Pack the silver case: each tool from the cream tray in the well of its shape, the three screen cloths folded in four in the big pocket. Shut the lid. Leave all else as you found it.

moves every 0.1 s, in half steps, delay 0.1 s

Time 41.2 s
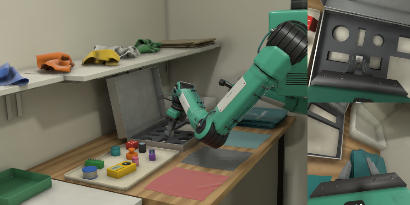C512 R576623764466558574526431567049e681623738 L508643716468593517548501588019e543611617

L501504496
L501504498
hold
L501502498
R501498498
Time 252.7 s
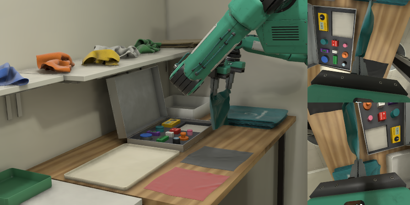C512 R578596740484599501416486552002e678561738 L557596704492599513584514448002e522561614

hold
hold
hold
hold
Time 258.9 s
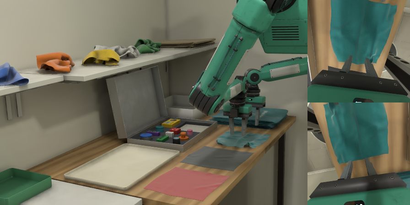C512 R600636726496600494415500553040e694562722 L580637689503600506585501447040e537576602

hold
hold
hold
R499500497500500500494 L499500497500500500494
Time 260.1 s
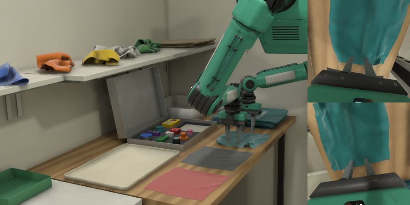C512 R596644725496600494415500553034e689568719 L576645687504600506585500447034e535577600

R501504496
L501500498
hold
R501498498
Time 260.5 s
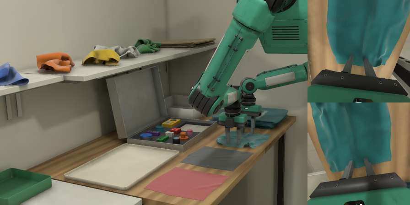C512 R597646725496600494415500553034e689568719 L576647687504600506585500447034e536577600

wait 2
R501500498 L501500498
R501502498 L501502498
R501504498 L501504498
R501504498 L501504498
R499502496 L501504498
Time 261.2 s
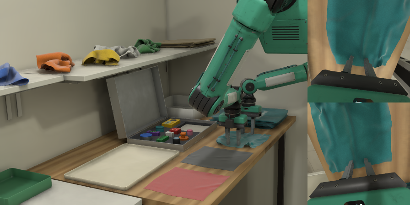C512 R597647725496600494415500553034e688568719 L576648687504600506585500447034e536577600

R499504496502500501495 L501504498502500501495
hold
hold
R503502499
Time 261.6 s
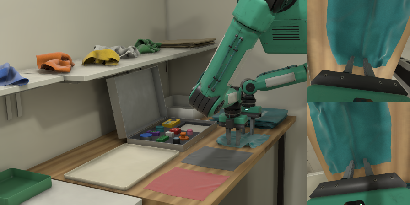C512 R596647724496600495415499553029e688568719 L576648687504600506585500447029e536577600

R503502499498500499495 L501504498500500500495
hold
R501504498501500498495 L499504497500500500495
hold
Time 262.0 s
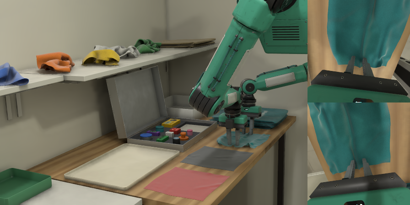C512 R596647724496600494415500553024e688568719 L576648687504600506585500447024e536577600

hold
R501502496
R501502496498500499495 L501504498501500503495
hold
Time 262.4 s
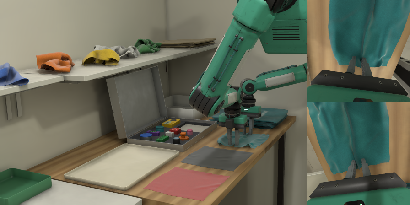C512 R596647724496600495415500553019e688569719 L576648687504600506585499447019e536577600

R503504499500500500493 L499504497500500500493
R503504499500500500493 L499504497500500500493
R503502499 L499504497500500500495
R501502498500500500495
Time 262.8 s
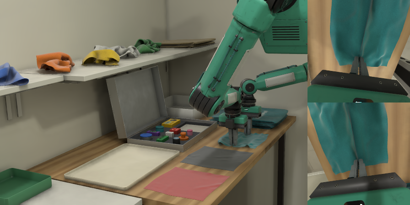C512 R596647724496600494415500553004e688568719 L576648687504600506585500447002e537577600

hold
R501504498
hold
hold
R501502498
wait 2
R501500498 L499500496
R501496498 L499496496
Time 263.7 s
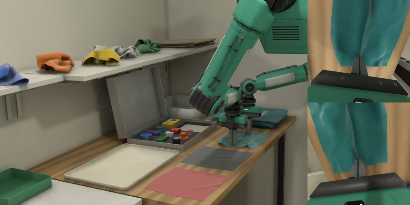C512 R596647724496600494415500553002e688568719 L576648687504600506585500447002e537577600

R501486498500502500500 L501486498
R503474499 L502476501
R503466499500500500500 L502468501
R500464500 L502464501502500501500
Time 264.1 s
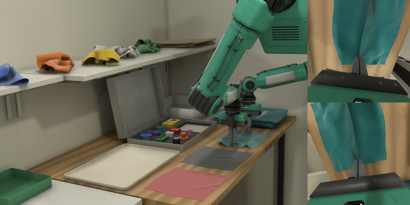C512 R597644725496600494416500554002e689568720 L576645687504600506585500447002e536577600

R497460503 L499460504501500503500
R495458507501500503500 L496458505501500503500
R493456508502500505500 L495456507503500503500
R494456506502500505500 L495456507503500503500
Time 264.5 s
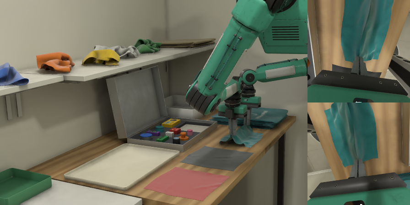C512 R596636726495600495415498553002e690565722 L575636689502600507585502447002e534576601

R493456508503500503500e501494509 L493454508502500505500
R490456511503500503500 L490456511502500505500
R483460513503500503500 L485460514502500505500
R477464517503500503500 L478464515
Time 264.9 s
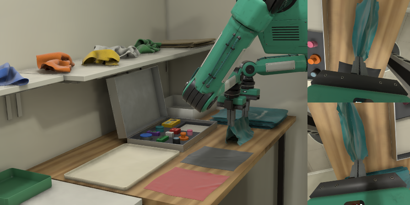C512 R593625729492600497415495553002e690563726 L573626692498600509585506447002e531573604

R474468518502500505500 L475466517503500503500
R472468518502500505500 L474468518503500503500
R475470517503500503500 L475470517502500505500
R478472514503500503500 L478474514502500505500
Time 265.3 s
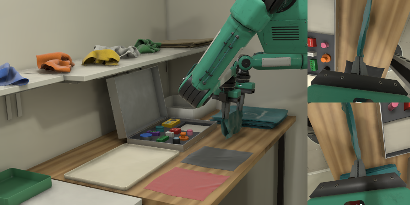C512 R588620733489599498416492553002e688562728 L568620696496599511585509447002e529571606

R487482508 L486480510
R494490504501500503500 L492488504
R497494501
hold
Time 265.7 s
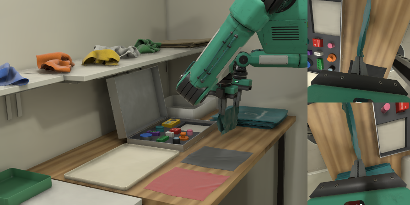C512 R585616735487599499416490553002e686562730 L565617698495599511584511447002e527569608

hold
hold
hold
hold
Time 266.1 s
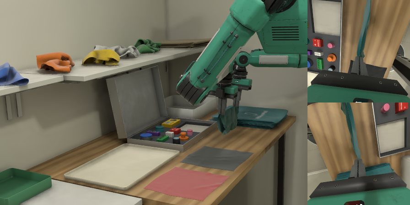C512 R585616735487599499416489553002e685562730 L565617698495599511584511447002e527569608

hold
hold
hold
hold
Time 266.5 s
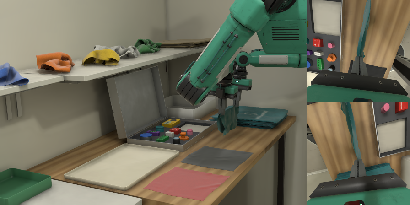C512 R585616735487599500416489553002e685562730 L565617698495599511584511447002e527569608

hold
hold
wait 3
R506498496 L504498495
R512500491501500498500 L509498493
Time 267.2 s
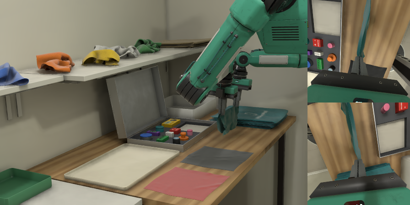C512 R585616735487599499416489553002e686562730 L565617698495599511584511447002e527569608

R523500483499500497500e514496490 L523500483499500497500
R535500474497500497500e526492488 L537502475498500495500
R545502469498500495500e534486489 L545504469498500495500
R549502469498500495500 L550504467498500495500
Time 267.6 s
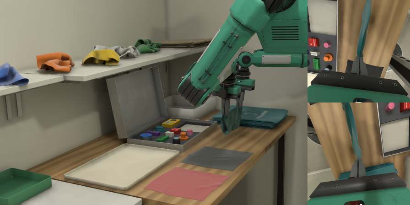C512 R591617731489599498416492553002e691560728 L570617694497599510585508447002e529571606

R550502467496500494500 L550504467496500494500
R551504465496500494500 L550504467496500494500
R548504466498500495500 L549506469496500494500
R547506470498500493500 L547506470496500494500
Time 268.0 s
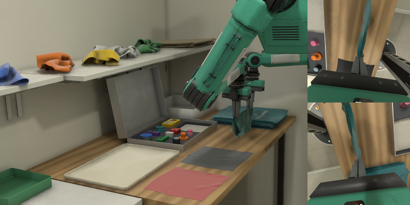C512 R602618724493600496415497553002e699555726 L581619687501600508585503447002e534574603

R537512475495500490500e516494491 L537514475494500492500e513508494
R523520483493500489500e498508493 L521522484493500489500
R504528495491500488500e478520501 L501530496492500487500
R488532504490498486500e461530507 L489532507492500487500
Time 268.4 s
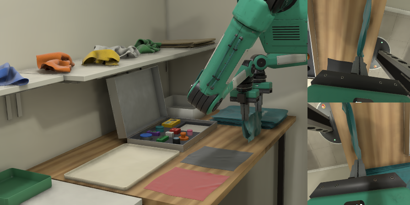C512 R608622720500600492416504553002e700556725 L588623683508600503585495447002e536576602

R479530512490500486500 L479530512492500487500
R474526514492500487500 L474526512492500487500
R474524514492500487500 L474524514492500487500
R474524514492500487500 L474524514492500487500
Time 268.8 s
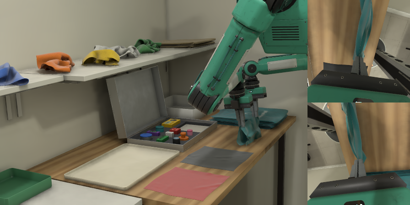C512 R604628723509599486416516552002e692561726 L584628686517599497584485448002e536576603

R474524514492500487500 L473524516494500487500
R473524516494500487500 L473524516494500487500
R471524515493500489500 L471524515494500487500
R471522515493500489500 L471522515494500487500
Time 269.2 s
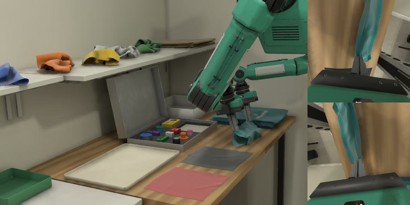C512 R598633727519596480419527551002e680567728 L578634690526596492582473449002e536575605

R471522517493500489500 L471520517493500489500
R471522517494500487500 L471520517493500489500
R471522517493500489500 L471522517493500489500
R471520515493500489500 L471520515493500489500
